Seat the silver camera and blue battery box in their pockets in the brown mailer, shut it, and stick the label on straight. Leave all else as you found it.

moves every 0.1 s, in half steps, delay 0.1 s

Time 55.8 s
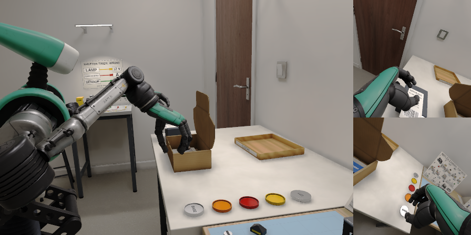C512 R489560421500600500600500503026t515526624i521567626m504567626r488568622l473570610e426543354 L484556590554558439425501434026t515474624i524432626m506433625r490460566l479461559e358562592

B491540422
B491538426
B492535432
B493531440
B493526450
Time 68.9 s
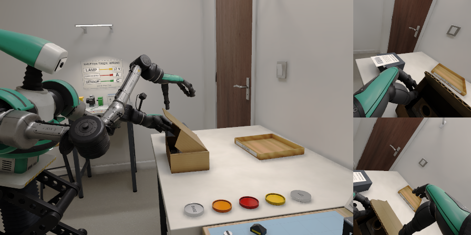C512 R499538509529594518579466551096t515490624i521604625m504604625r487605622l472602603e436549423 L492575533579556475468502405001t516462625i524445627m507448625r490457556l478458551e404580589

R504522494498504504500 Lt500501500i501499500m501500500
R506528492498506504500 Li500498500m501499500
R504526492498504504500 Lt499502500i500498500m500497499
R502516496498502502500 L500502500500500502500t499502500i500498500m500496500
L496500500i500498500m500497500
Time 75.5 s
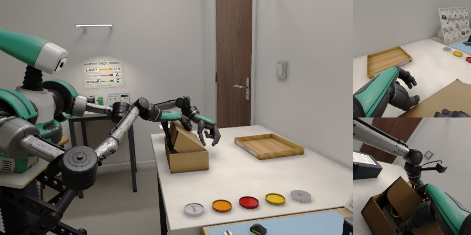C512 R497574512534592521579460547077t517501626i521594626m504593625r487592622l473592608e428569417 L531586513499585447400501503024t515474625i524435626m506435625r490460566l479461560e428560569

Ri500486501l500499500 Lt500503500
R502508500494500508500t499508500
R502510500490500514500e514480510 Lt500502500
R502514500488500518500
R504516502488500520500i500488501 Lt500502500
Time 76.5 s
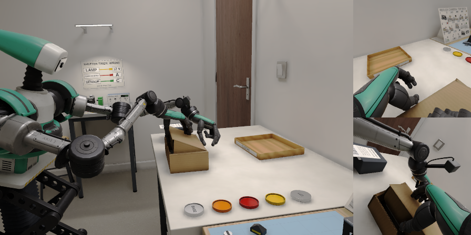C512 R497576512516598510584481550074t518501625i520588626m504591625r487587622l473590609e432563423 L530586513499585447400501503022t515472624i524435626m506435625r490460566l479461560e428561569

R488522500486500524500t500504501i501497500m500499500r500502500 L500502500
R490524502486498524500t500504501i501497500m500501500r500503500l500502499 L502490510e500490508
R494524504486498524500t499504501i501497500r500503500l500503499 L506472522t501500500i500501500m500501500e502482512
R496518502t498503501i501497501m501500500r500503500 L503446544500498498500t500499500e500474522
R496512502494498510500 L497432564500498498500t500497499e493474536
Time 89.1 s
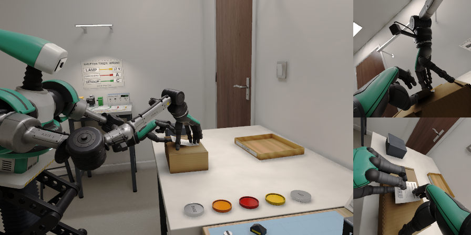C512 R503579492498600496553504585096t515489623i521604625m504604625r487604622l472603603e434556421 L491574505591541511460591490020t515471624i524436625m506436625r490460566l479460559e414577580

L474504497e496502502
Rm500501500 L476502498
R502508498 L486502500
hold
hold
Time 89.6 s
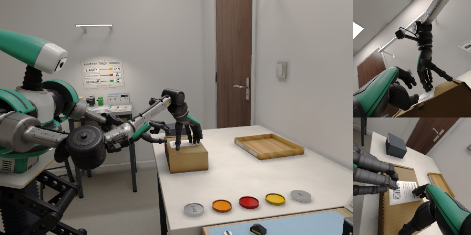C512 R503579492498600496553505585096t515489623i521604625m504605625r487604622l472603603e434555420 L485574504591541511460591490020t515471624i524436625m506436625r490460566l479460559e413578580

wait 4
L502502498
hold
Rm499500501
hold
R500506498 L498498502t500503500i500496500m501496500
R496496498 L486494508t500509500i500491500m501490500
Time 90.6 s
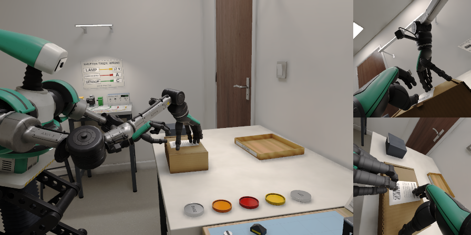C512 R503579492498600496553505585096t515489623i521604625m504604625r487604622l472603603e434555420 L486574504591541511460591490020t515471624i524436625m506436625r490460566l479460559e413578580

R486486498 L474486521500500496500t500514500i500486500m500485500
R466486501498500502500m499500500 L471478549500498488500t500517500i500483500m500483500
R450496505498498502500m500500499 L474470575502498480500t500518500i500482500m500483500e463472569
R460514505 L482466598505498474500t500517500i500484500m500484500e452458583
R480522502m501500500 L488464608505498470500e442452585
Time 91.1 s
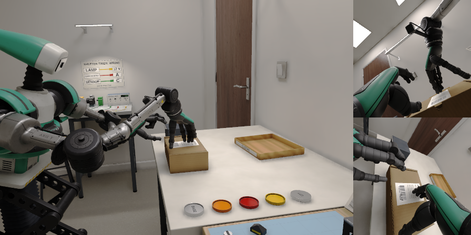C512 R496578493497600494552506585096t515489623i521604625m503605625r487604622l472603603e433556417 L480569516594532511469595491064t515492624i524413626m506413625r490460566l479460559e408575589

R494518500 L492466604503498470500e439454573
R496508500 L494470592503498472500e445456557
R492496500m501499501 L497478570502498478500
R484486498 L497486548502498486500
R466486495 L500492524
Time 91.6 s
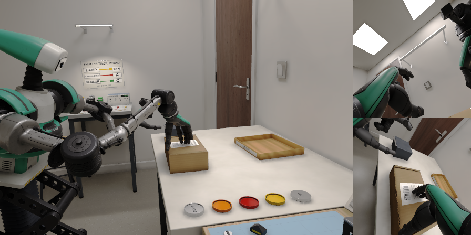C512 R494579493497600494552506585096t515489623i521604625m504605625r487604622l472603603e432558415 L478560539599509513492599494080t515501624i524406626m506406625r490460566l479460559e394564607

R450494493
R458512495
R478522498
R494518500
R498508500
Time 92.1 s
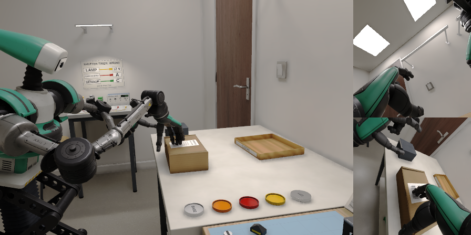C512 R485579492497600494552506585096t515489623i521604625m504604625r487604622l472603603e429561410 L478559541599508514493600494080t515501624i524406626m506406625r490460566l479460559e392562608

R500492498
R500474494500502502500t500499499i500502499m501502500r500502500l500502499 L500500500
R509454472504512496500
R515448444508524490500m500502500
R522450416512536486500t500499500
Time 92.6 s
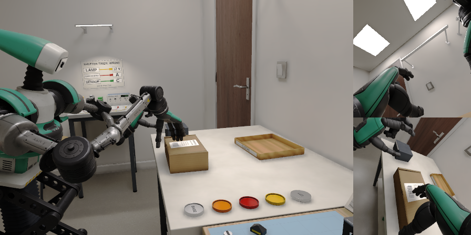C512 R486575490498600496555504583096t515489623i521605624m504606625r487606622l472604602e429560409 L478560541599508514493600494080t515501624i524406626m506406625r490460566l479460559e392562608

R526458401514542486500
R526466403514542486500e455496427
R522470414514536486500
R515476436510528488500
R511484456506518492500
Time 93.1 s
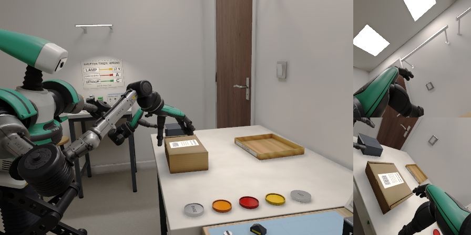C512 R493564465513599508581485557096t515488623i521606624m504607625r487607622l472605602e419559392 L478559541599508514493600494080t515501624i524406626m506406625r490460566l479460559e392562608

R506492480502510498500
R502498494500504500500
R500500500
hold
hold
hold
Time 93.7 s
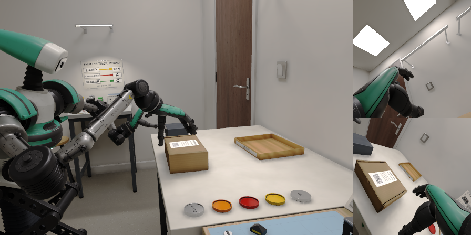C512 R494562461515598509584482551096t515488623i521606624m504607625r487607622l472605602e416558388 L478559541599508514493600494080t515501624i524406626m506406625r490460566l479460559e392562608

hold
L498498500
hold
hold
hold
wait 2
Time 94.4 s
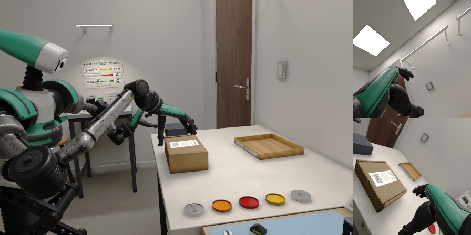C512 R494562461515598509584482551096t515488623i521606624m504607625r487607622l472605602e416558388 L477559541599508514493600494080t515501624i524406626m506406625r490460566l479460559e392562608

L500500500
hold
hold
hold
hold
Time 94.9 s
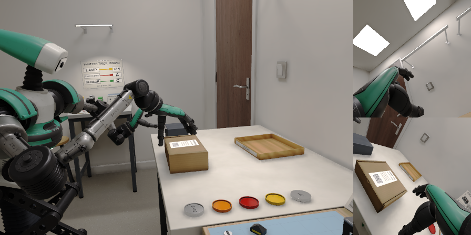C512 R494562461515598509584482551096t515488623i521606624m504607625r487607622l472605602e416558388 L477559541599508514493600494080t515501624i524406626m506406625r490460566l479460559e392562608

done
